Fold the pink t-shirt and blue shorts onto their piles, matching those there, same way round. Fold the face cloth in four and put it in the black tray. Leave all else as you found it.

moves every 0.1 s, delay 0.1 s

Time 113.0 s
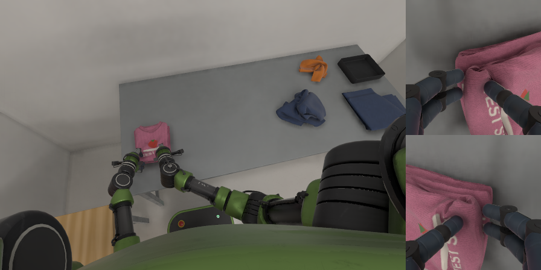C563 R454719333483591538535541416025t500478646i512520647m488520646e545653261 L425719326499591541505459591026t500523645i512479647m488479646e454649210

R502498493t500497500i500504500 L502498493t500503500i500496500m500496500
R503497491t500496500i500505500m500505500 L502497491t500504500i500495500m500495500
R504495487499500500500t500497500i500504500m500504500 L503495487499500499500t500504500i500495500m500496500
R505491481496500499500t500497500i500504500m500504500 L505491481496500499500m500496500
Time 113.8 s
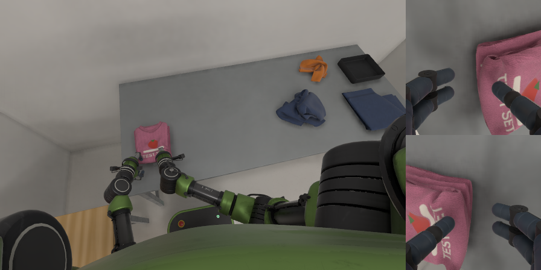C563 R456714324484593532535536413042t500470646i512529647m488529647e550654258 L427714317501594535505465593042t500530645i512471646m488471646e458647204

R503478495492500498500i500501500 L499478493492501498500t500501500i500499500m500499500
R504476497491500498500 L497475495491500498500t500501500
R505474498491500498500 L496474496491500498500
R506473499492499498500 L496474496491500499500
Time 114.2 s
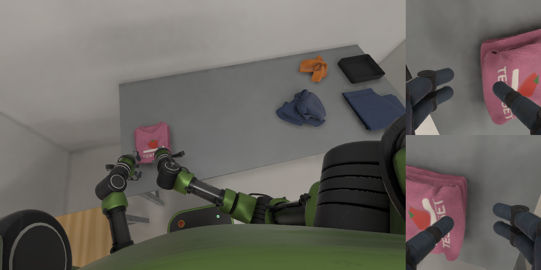C563 R458707321486596523536526411044t500469646i512530647m488530647e551654258 L427706315503596526504473596044t500531645i512470646m488470647e458646204

R506474499492499498500 L496475497492500499500
R505478500493500498500 L497478498493500499500
R504483500495500499500 L497482499495500499500
R502490500497500499500 L498489499497500499500
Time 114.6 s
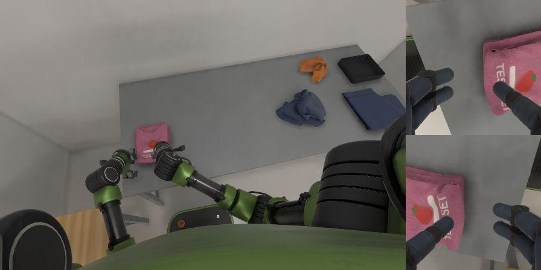C563 R459698321488598514537517409044t500469646i512530647m488530647e550654259 L426698314504598518504482598044t500531645i512470646m488470647e457648207

R502495499
R501498499
hold
hold
R500499498499502502500 L501499498
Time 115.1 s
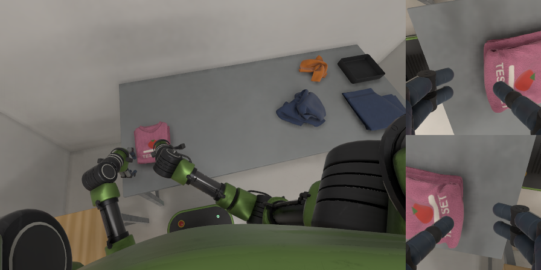C563 R460697321488599512537515409044t500469646i512530647m488530647e549654259 L425696314505599516504484599044t500531645i512470646m488470647e457648209

R498498497498505504500 L501498497
R497497498496508507500 L501498498500501500500
R495496499495511510500 L501498500
R494496501493513512500 L501498502
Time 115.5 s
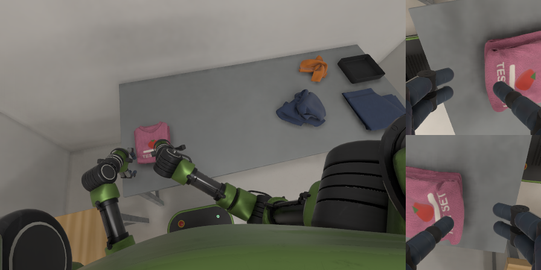C563 R458696321482598509529514405044t500469646i512530647m488530647e549654259 L425696313505599516505484599044t500531645i512470646m488470647e457648209

R494495502492515513500 L501498503499501500500
R493494504492516514500 L501498503
R493493505492516515500 L501498503
R493493506492516515500 L501498502
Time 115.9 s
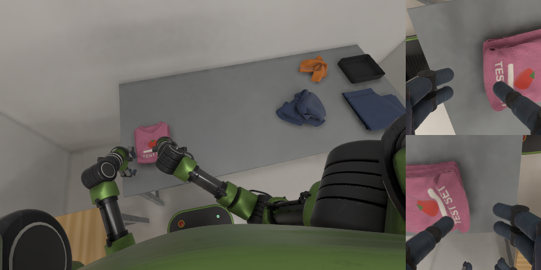C563 R456694322470595505512509401044t500469646i512530647m488530647e549654259 L425696314506599515505485599044t500531645i512470646m488470647e456649210

R493492506492516514500 L501498502500501501500
R494491507492516514500 L501498502499501501500
R494490507493517514500 L501498503
R494490508493517515500 L501498503499501500500
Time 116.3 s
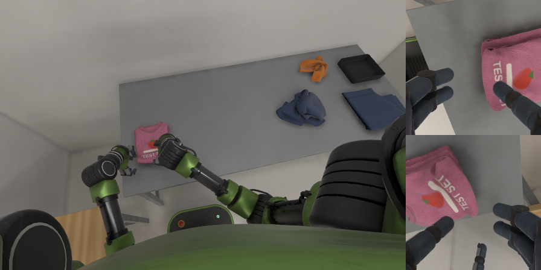C563 R453691324453588504489498401044t500469646i512530647m488530647e550654259 L425695316505599514506486599044t500531645i512470646m488470647e455649211

R495490509493517514500 L501498503
R496489511492516514500 L502498503
R496488511492516514500 L502498502500501500500
R497488512493516515500 L501498502
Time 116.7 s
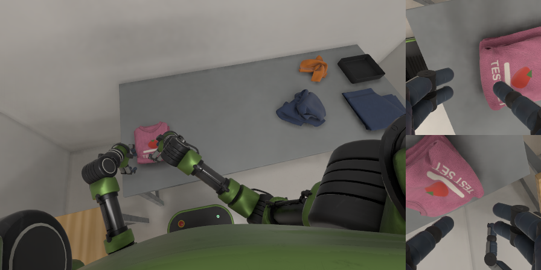C563 R451688328441580506473488405044t500469646i512530647m488530647e550654259 L426695317505599513507486599044t500531645i512470646m488470647e455650212

R497488512493517515500 L501498502499501500500
R499488513493517514500 L501497503
R499488514493517514500 L501497503
R500487515493517514500 L501498503
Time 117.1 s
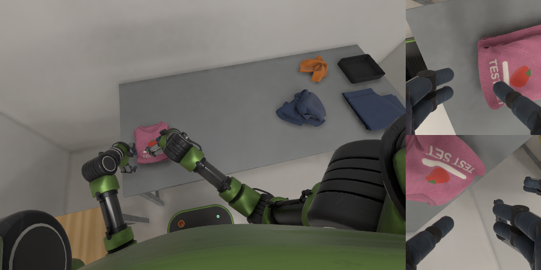C563 R449684332430570513458474413044t500469646i512530647m488530647e550654259 L426694318505599512508487599044t500531645i512470646m488470647e454650214

R501487515493517514500 L502498502500501500500
R502486516493517514500 L502498502
R503486516493517514500 L502497502499501501500
R504487517494516515500 L502498502
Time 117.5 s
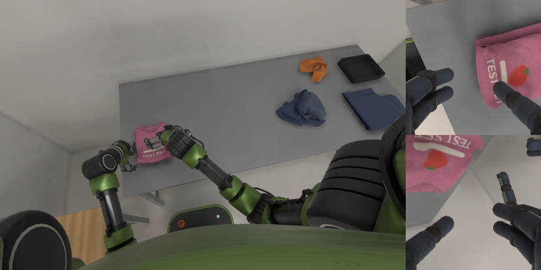C563 R449679338422559523447459426044t500469646i512530647m488530647e550654259 L426694319505599512509487599044t500531645i512470646m488470647e453651215

R505487517494516515500 L501498503
R507487517494517514500 L501498503500501500500
R508487517493517514500 L501497503
R509487517493517514500 L501497502499501500500
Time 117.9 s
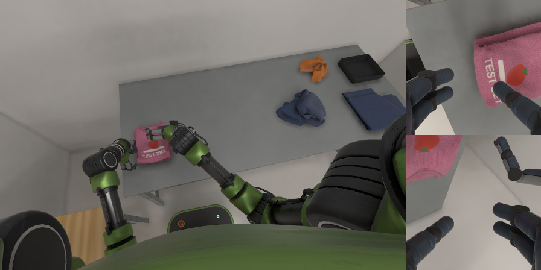C563 R451674345419547535442444441044t500469646i512530647m488530647e550654259 L426693320505599511510488599044t500531645i512470646m488470647e452651216

R510488518493517514500 L501497502
R511488518494517514500 L502498502
R511488518494517514500 L502498502
R513488518494517514500 L502498502500501500500
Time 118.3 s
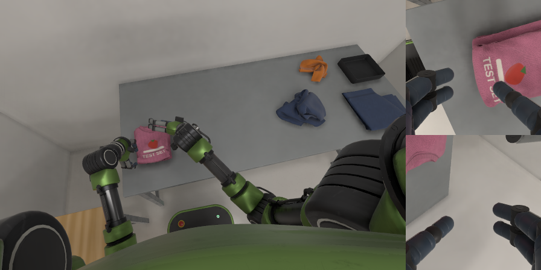C563 R455670352420535549443428460044t500469646i512530647m488530647e550654259 L427692321505599510510489599044t500531645i512470646m488470647e451651218

R514489518494517514500 L501497502
R515489517494517514500 L502497502499501501500
R516490517494518514500 L502497503
R517490517494518514500 L502497503
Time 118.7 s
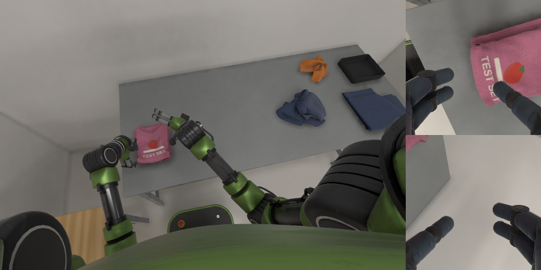C563 R459666358426527561449418475044t500469646i512530647m488530647e551654259 L427692322504599509512490599044t500531645i512470646m488470647e451652219

R518491517494517514500 L501498503
R519491516494517514500 L501498502
R520492516494517514500 L501497502499501500500
R521493515494517514500 L501497502
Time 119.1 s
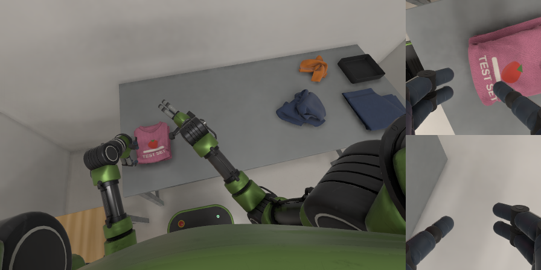C563 R465663365436521574460409491044t500469646i512530647m488530647e551654259 L427691323504600509512491599044t500531645i512470646m488470647e450652220

R521494515494517514500 L502497502
R522495514494518514500 L502497503
R522495513494518514500 L502497503
R523495512494518514500 L501497502500501500500
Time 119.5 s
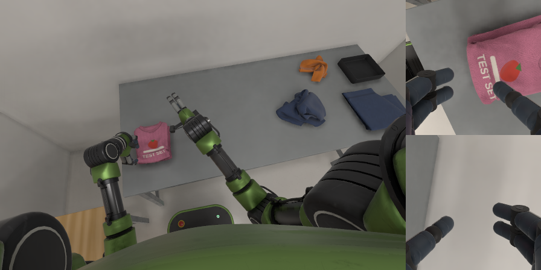C563 R473661370449517585475403504044t500469646i512530647m488530647e551654259 L428690324504600508512491599044t500531645i512470646m488470647e449652221

R524496512494517514500 L501498502499501500500
R525497511494517514500 L502497502
R523497509495516513500 L502497502
R517498506497512509500 L501498502500500501500
